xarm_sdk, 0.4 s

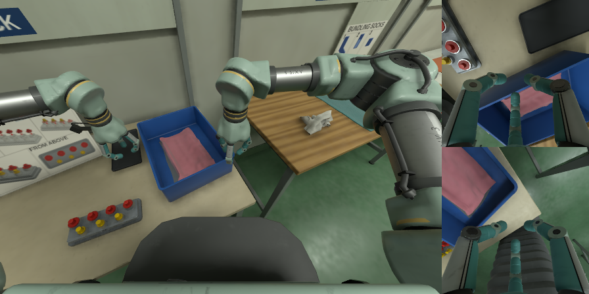R 427 -33 213, 1 0 -100, -68 -73 -1, 35, tips 0 -25 147, 22 13 147, -22 13 146. L 470 347 180, 11 5 -99, 82 56 12, 36, tips 0 26 146, 23 -13 146, -22 -13 147. Base. Head 0 48. Camera 105 2 605, 67 0 -75, 0 -100 0
right.set_servo_cartesian([426.9, -32.7, 213.5, -179.6, -0.1, -42.9])
right.set_gripper_position(210)
right.move_thumb(0.0, -25.1, 146.5)
right.move_index(22.5, 12.7, 146.9)
right.move_middle(-22.2, 13.1, 146.5)
left.set_servo_cartesian([470.5, 346.6, 179.8, 173.3, 1.4, 124.4])
left.set_gripper_position(213)
left.move_thumb(0.0, 25.6, 146.4)
left.move_index(22.5, -13.1, 146.3)
left.move_middle(-22.3, -13.0, 146.5)
base.move(0.0, 0.0, 0.0)
head.move(0.0, 48.0)

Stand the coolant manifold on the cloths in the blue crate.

right.set_servo_cartesian([413.9, -141.5, 218.6, -180.0, -0.1, -49.4])
right.set_gripper_position(211)
right.move_index(22.4, 12.6, 147.0)
right.move_middle(-22.1, 13.1, 146.5)
left.set_servo_cartesian([386.3, 368.8, 177.7, 176.3, 0.6, 119.3])
left.set_gripper_position(214)
left.move_index(22.4, -13.1, 146.3)
left.move_middle(-22.3, -13.1, 146.6)
base.move(0.0, 0.1, 0.0)
